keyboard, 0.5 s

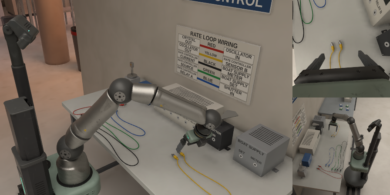R 192 763 1007, -26 88 40, 88 5 46, 110. Base. Camera 846, 0 46 89, 100 0 0

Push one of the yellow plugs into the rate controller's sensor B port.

> f8 w7 i2 q6 l1
